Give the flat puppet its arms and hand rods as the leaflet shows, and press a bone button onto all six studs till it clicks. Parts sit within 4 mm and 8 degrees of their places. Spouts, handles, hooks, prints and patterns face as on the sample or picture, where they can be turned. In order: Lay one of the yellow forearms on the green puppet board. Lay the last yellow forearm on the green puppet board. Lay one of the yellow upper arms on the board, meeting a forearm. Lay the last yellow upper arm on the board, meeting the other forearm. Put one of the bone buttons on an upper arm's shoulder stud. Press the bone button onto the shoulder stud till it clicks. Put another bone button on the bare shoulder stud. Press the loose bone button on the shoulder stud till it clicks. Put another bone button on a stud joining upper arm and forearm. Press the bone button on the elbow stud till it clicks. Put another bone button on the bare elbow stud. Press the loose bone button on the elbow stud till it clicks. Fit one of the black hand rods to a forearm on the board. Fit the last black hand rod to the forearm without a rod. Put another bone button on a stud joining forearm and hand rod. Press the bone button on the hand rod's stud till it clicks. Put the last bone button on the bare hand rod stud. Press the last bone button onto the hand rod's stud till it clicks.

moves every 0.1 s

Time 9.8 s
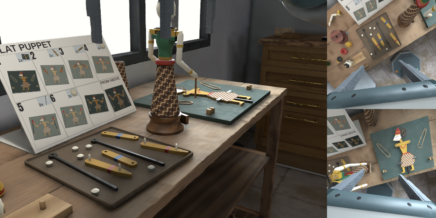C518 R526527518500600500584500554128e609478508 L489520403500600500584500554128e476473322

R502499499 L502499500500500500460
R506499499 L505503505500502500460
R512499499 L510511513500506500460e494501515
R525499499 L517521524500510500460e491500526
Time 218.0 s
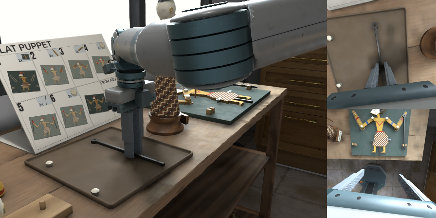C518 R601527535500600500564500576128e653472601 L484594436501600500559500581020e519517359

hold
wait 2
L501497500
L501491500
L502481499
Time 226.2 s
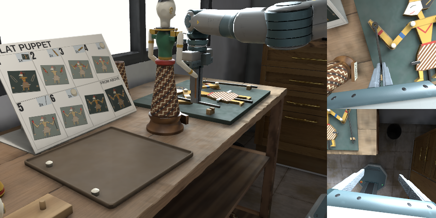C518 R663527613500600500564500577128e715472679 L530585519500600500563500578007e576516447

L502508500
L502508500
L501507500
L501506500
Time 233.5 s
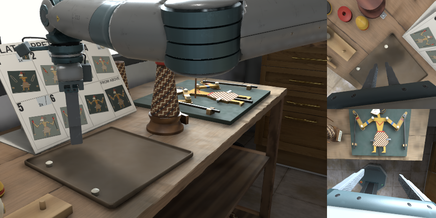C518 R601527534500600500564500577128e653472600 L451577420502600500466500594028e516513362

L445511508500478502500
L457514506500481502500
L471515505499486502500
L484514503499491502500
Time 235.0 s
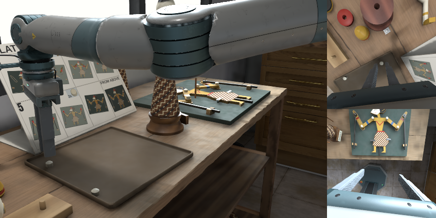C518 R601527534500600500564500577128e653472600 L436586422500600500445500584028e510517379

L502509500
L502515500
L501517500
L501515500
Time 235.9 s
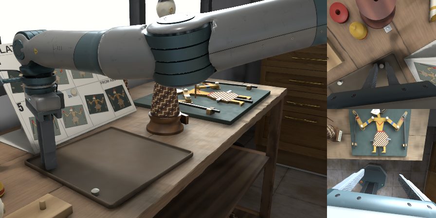C518 R601527534500600500564500577128e653472600 L436594422500600500445500584028e510521379

L502499500500500500472
hold
hold
hold
L501494500
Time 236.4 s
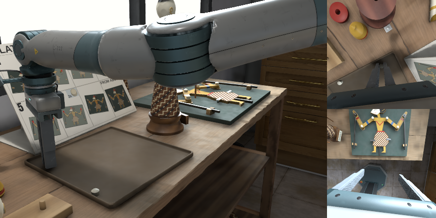C518 R601527534500600500564500577128e653472600 L436594422500600500445500584015e510521379

L501487500
L504474501500502500500
L509461501500504500500
L522455501500506500500
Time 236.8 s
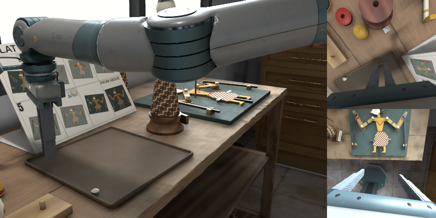C518 R601527534500600500564500577128e653472600 L437587422500600500447500585015e510518378

L537457501500508500500e508482470
L552467502500510500500
L562479502500511499500
L567489503500511498500
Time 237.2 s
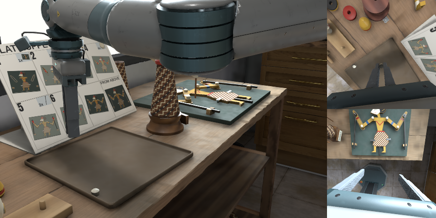C518 R601527534500600500564500577128e653472600 L454575423498600499458500591015e514513365

L569496503500511498500
L570498503501511498500
L570499503501511499500
L570499503501511499500
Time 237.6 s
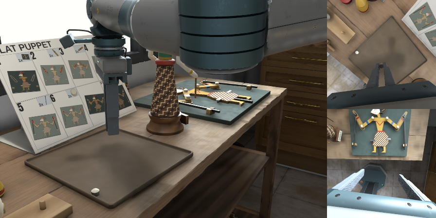C518 R601527534500600500564500577128e653472600 L473574424499600500468500595015e521510353

L570500503500511499500
L570500504500511498500
L570500504500511498500
L570499504500511498500
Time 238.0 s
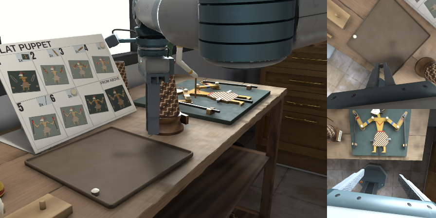C518 R601527534500600500564500577128e653472600 L499574426499600500482500598015e526508345

L570500503500511499500
L565500503500510499500
L558500503500508499500
L544499502500506499500
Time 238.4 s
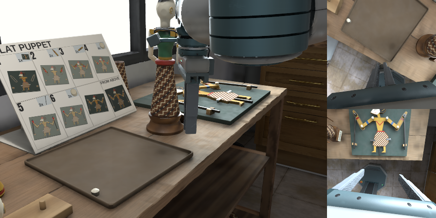C518 R601527534500600500564500577128e653472600 L520574427499600500493500600015e528506342

L527499501
hold
hold
hold
hold
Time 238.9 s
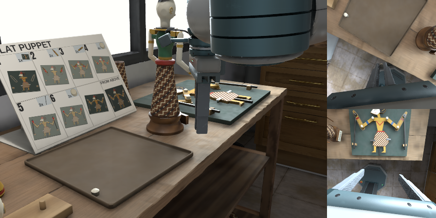C518 R601527534500600500564500577128e653472600 L524574427500600500495500600015e529506342

B500498500
B500491500
B501482500
B501472500
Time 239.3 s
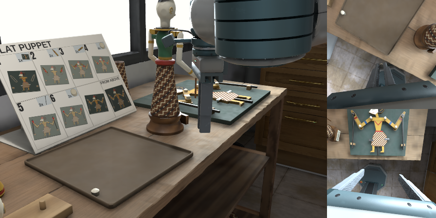C518 R604527538500600500564499577128e655472603 L527574430500600500495500600015e531506345

B501463500
B501454500
B502448500
B502442500
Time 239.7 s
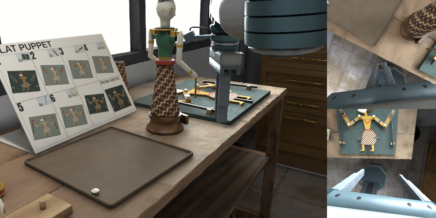C518 R617527555500600500564500577128e667472619 L541574447500600500495500600015e543506360

B502438500
B502435501
B503433500
B503432500
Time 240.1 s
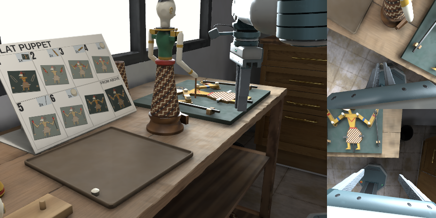C518 R633527575500600500564500577128e685472641 L556574467500600500495500600015e561506382

B502433500
B502435500
B502439500
B502444500
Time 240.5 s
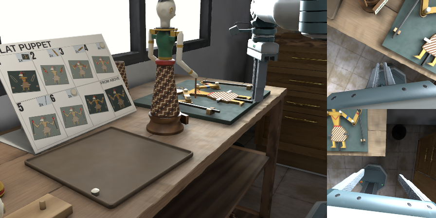C518 R653527600500600500564500577128e702472663 L576574492500600500495500600015e578506405

B502450500
B501457500
B501466500
B501475500
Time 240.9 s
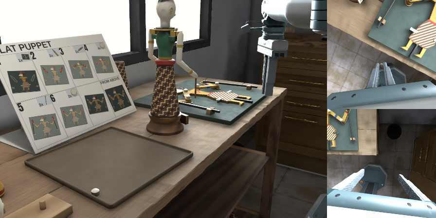C518 R663527613500600500564500577128e714472679 L586574505500600499495501600015e590506420

B501484500
B500493500
hold
hold
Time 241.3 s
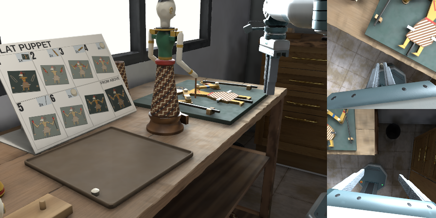C518 R665527616500600500564500577128e717472682 L589574508500600500495500600015e593506424

L496499511500498500500
L492499526500496500500
L487499543500494500500
L482499553500493501500
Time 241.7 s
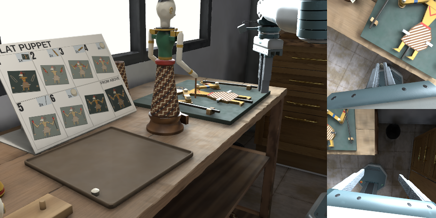C518 R665527616500600500564500577128e717472682 L585574517500600500490500600015e588510430

L480499559500492501500
L479499561500491501500
L479499562500491501500
L479499563500491501500
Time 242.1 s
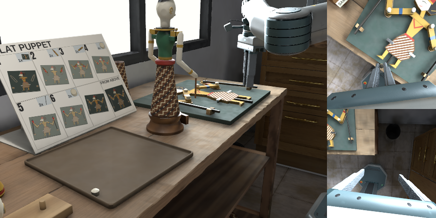C518 R665527616500600500564500577128e717472682 L577574538500600499480501598015e577519451

L479499563500491501500e481512566
L479499563501492501500
L478499563501492501500
L478499562501491501500
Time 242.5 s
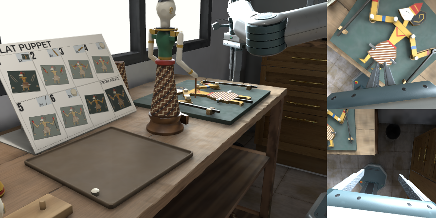C518 R665527616500600500564500577128e717472682 L570575559501600499470501595015e572523473

L478499563500491501500
L478499562500491501500
L478499562501491501500
L478499562501491501500
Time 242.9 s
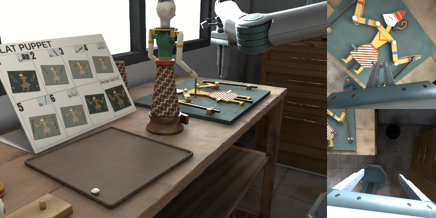C518 R665527616500600500564500577128e717472682 L562575580501600499460501592015e570524495

L478499562501491501500
L478499562501492501500e508491566
L478500560501492501500e511488565
L479500557501492502500
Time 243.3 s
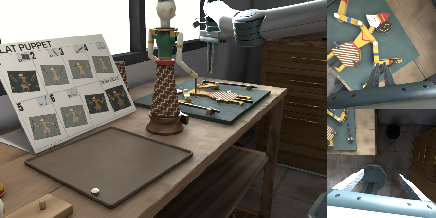C518 R665527616500600500564500577128e717472682 L554575601501600499451502587015e572522517

L483500547501493502500
L487501535501494502500
L492502521
L496504509
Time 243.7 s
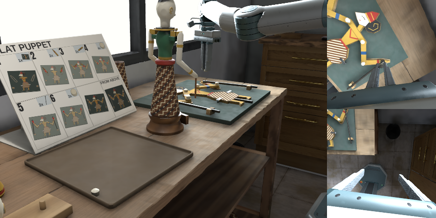C518 R665527616500600500564500577128e717471682 L550576613500600499446501584015e577519532

L498505502
L500505499
L500503499
L501502500
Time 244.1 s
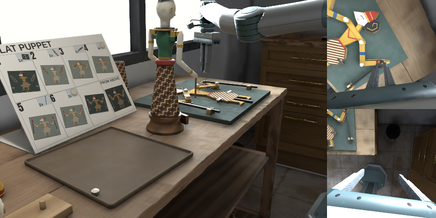C518 R665527616500600500564500577128e717471682 L549577613500600500446500584015e577520532

hold
hold
hold
L501499499
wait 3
L502505501
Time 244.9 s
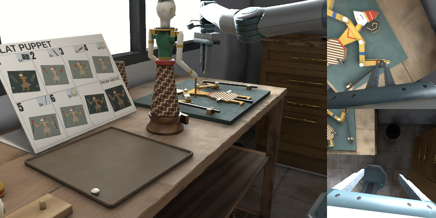C518 R665527616500600500564500577128e717472682 L550578613500600500446500584015e577520533

L503511502
L503516502
L502516501
L501514499500499500500
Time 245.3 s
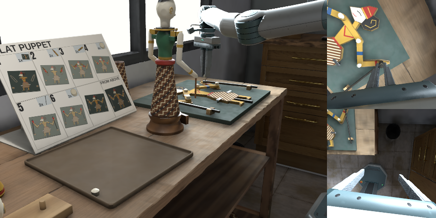C518 R665527616500600500564500577128e717472682 L550583614500600500446500584015e578522533

L501511499
L501509499
L501507499500500500500
L501505499
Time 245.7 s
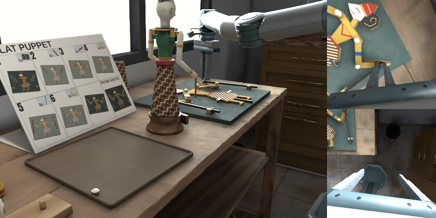C518 R665527616500600500564500577128e717471682 L550586614500600500445500584015e578524533

L501503499500500500510
L501502499500500500509
hold
hold
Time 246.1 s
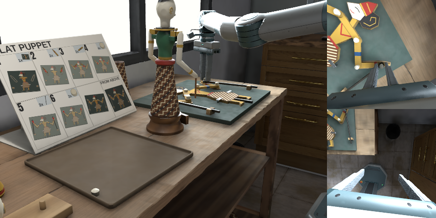C518 R665527616500600500564500577128e717472682 L550587614500600500445500584024e579525533

L501497499
L501491499
L500486499
L500486499
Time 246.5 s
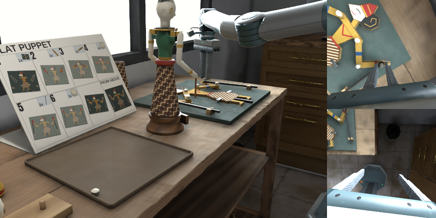C518 R665527616500600500564500577128e717471682 L550585614500600500445500584024e578524533

hold
L501495500
hold
L501498500500500500476
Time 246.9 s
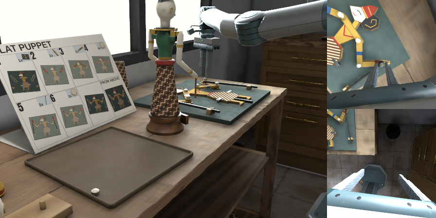C518 R665527616500600500564500577128e717471682 L550583614500600500445500584024e578523534

hold
L501499499
hold
L501501499
L501503499
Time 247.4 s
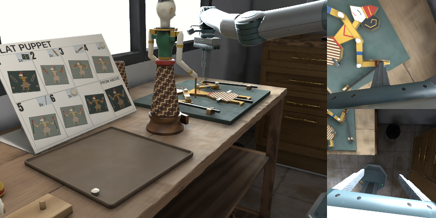C518 R665527616500600500564500577128e717471682 L550583614500600500445500584000e578523534

L501507499
L501510499
L501513499
L501518499
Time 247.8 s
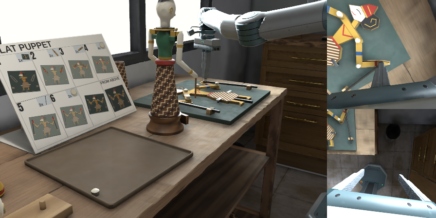C518 R666527616500600500564500577128e717471682 L550584614500600500445500584000e578524534

L500520499
hold
hold
hold
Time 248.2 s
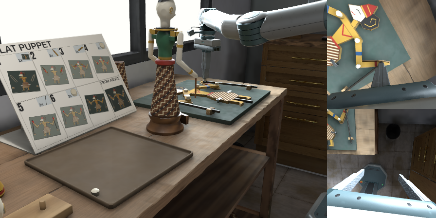C518 R666527616500600500564500577128e717472682 L550585614499600500445499584000e579524534

L501509498e500502500
L501500498e498495499
L501497498e498495500
L501496498500500500524
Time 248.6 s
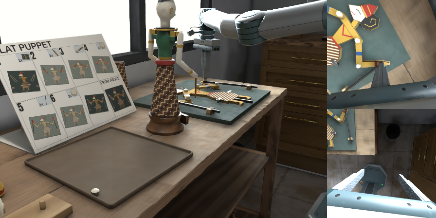C518 R665527616500600500564500577128e717472682 L550585614500600499445501584000e578523534

hold
hold
hold
L501499500
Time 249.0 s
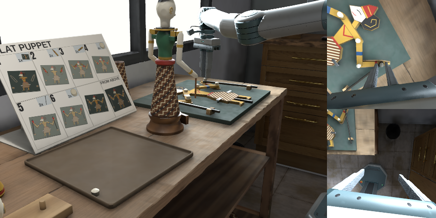C518 R665527616500600500564500577128e717472682 L550584614500600499445500584024e578523533

L501504500
L501508500
L501508499
L501505499
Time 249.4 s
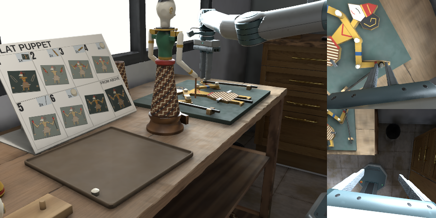C518 R665527616500600500564500577128e717472682 L550586614500600499445500584024e578524534

hold
hold
L501499499500500500476
hold
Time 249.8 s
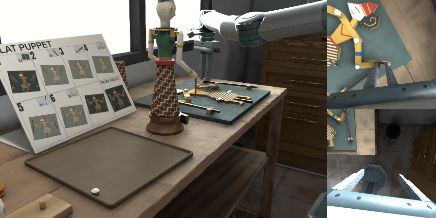C518 R665527616500600500564500577128e717472682 L550587614500600500445500584023e578524533

hold
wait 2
L501497499
L501496499
hold
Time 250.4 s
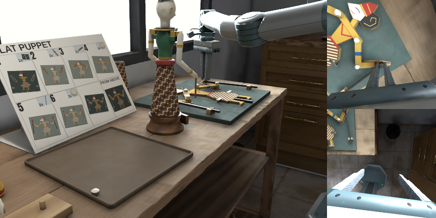C518 R665527616500600500564500577128e717472682 L550586614500600499445501584015e578524533

L500497499
hold
hold
L501498499
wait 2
L501500499
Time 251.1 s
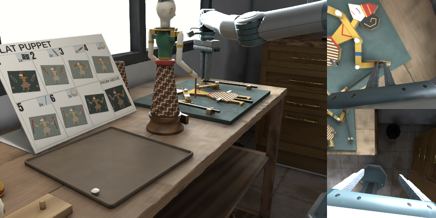C518 R665527616500600500564500577128e717472682 L550586614500600500445500584015e578524533

L501502499500500500510
L501502499500500500509
hold
hold
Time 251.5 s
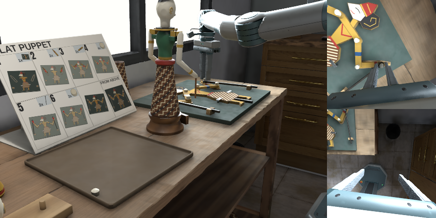C518 R665527616500600500564500577128e717472682 L550586614500600500445500584024e578524533

L501498500
L501490500
L501481497
L504471485500499500500
